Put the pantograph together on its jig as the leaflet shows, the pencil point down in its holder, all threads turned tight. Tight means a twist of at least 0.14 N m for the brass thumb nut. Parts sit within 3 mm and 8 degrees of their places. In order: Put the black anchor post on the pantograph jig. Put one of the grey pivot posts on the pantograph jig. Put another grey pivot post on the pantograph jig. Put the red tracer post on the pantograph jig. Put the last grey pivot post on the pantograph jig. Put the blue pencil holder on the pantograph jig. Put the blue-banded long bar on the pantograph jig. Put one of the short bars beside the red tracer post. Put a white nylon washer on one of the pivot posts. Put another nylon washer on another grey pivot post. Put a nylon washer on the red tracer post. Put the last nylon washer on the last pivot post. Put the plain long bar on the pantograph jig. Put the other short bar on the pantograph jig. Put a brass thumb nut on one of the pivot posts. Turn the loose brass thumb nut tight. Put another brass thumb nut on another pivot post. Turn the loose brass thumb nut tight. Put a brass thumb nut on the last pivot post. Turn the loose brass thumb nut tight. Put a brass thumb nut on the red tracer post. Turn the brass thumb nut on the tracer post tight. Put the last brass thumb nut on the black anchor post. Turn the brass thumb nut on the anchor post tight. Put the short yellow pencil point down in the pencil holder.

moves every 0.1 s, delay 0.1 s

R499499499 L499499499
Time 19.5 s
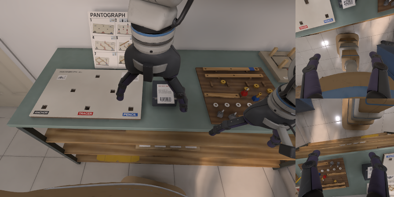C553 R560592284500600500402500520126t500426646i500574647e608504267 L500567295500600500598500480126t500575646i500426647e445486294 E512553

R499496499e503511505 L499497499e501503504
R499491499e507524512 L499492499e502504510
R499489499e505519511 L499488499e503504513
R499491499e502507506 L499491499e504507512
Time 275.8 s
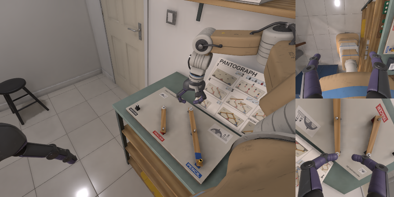C542 R544624369501600502400501508032t500475630i500524630e583537337 L446571268500600499576500565126t500575646i500426647e410497228 E460542

R462499446498500501500
R469499456
R479499468
R489499482
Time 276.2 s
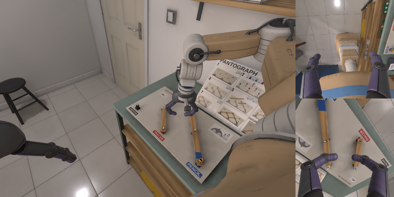C542 R532623351501600501400501508032t500475630i500524630e579535339 L446571268500600499576500565126t500575646i500426647e411496228 E460542

R496499492
hold
hold
hold
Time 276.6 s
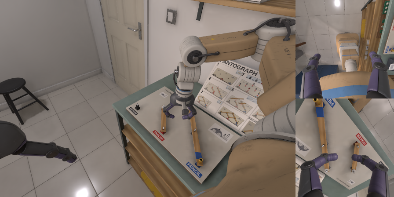C542 R531623350500600500400500508032t500475630i500524630e579535339 L446571268500600499576500565126t500575646i500426647e411496228 E460542

B497500500
B491500500
B484500500
B477500500
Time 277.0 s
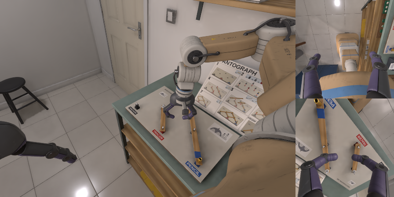C542 R531624349500600500400500508032t500475630i500524630e580535338 L446571268500600499576500565126t500575646i500426647e411496227 E460542

B471500500
B463500500
B457500499
B452500499
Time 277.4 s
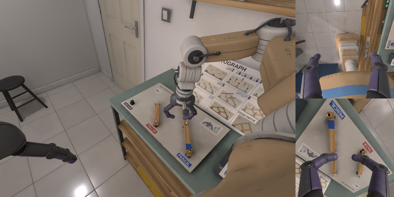C542 R531623349500600500400500508032t500475630i500524630e580535338 L446571268500600499576500565126t500575646i500426647e411496227 E460542

B447500500
B442500500
B437500499
B434500499
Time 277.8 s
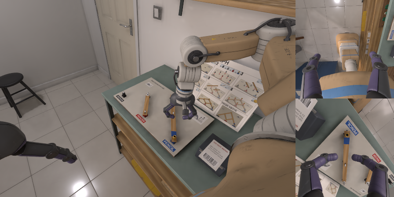C542 R531623349500600500400500508032t500475630i500524630e579535339 L446571268500600499576500565126t500575646i500426647e411496227 E460542

B431500500
B428500500
B426500499
B424500499
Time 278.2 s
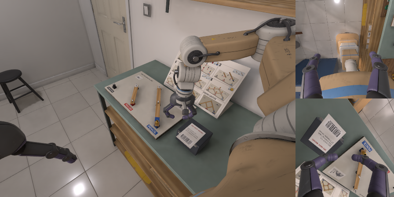C542 R531623349500600500400500508032t500475630i500524630e579535339 L446571268500600499576500565126t500575646i500426647e411496227 E460542

B424500499
B423500499
B426500499
B427500500
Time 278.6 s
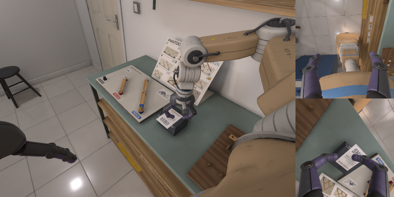C542 R531623350500600500400500508032t500475630i500524630e578535339 L446570268500600499576500565126t500575646i500426647e410496228 E460542

B429500500
B432500499
B433500499
B437500500
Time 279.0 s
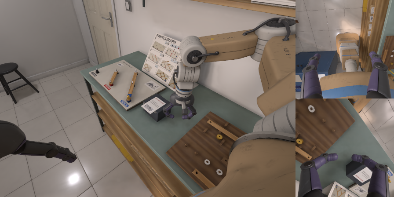C542 R531624350500600500400500508032t500475630i500524630e579535339 L446571268500600499576500565126t500575646i500426647e411496228 E460542

B442500500
B447500500
B453500499
B458500499
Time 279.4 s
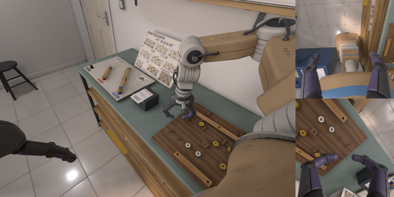C542 R531623350500600500400500508032t500475630i500524630e578535340 L446571268500600499576500565126t500575646i500426647e410496228 E460542

B464500500
B471499500
B477499500
B484500500
